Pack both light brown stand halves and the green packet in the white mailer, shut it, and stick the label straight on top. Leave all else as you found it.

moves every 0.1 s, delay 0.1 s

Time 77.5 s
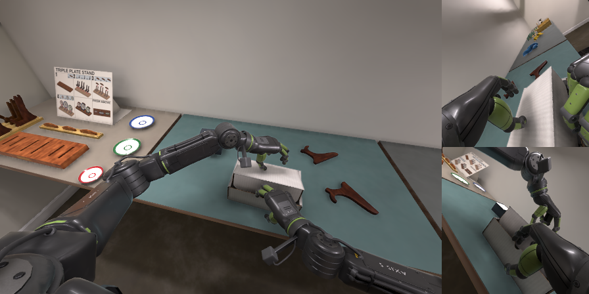C541 R534626326486586549476449582054t515512624i524581625m506581625r490540566l478539559e616592248 L546613357537593508409538482054t515487624i523418626m506419625r490460566l479461559e438591322

R492491477m500501500 L498515495
R493490480m500499500e501499498 L498515496
R495490486e501497501 L498514497
R496492492e501498501 L498513497
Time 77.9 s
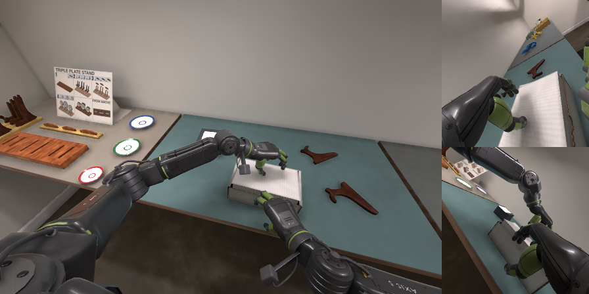C541 R531622317486586550476448582055t515512624i524581625m506582625r490540566l478539559e616593246 L546618355537593507409538482054t515488624i523418626m506419625r490460566l479461559e437593320

R498496496 L498511498
R499498498 L499507499
L499506498
hold
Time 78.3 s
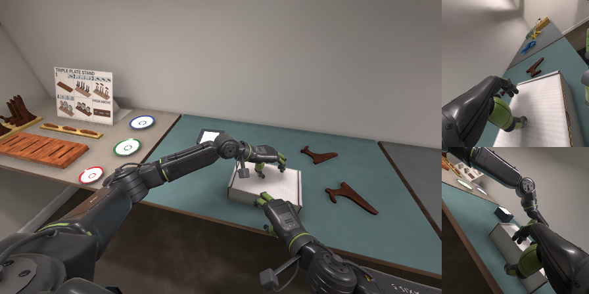C541 R531621315486586550475448582054t515512624i524581625m506582625r490540566l478539559e616593246 L546621355537593507409538482055t516488624i523418626m506419625r490460566l479461559e437595319

Lt501505501
hold
Rt500507500i500493500m500493500 L499501499
Rt500512500i500488500m500488500 L499492499t501505500
Rt500512500i500488500m500488500 L498481498500498500500
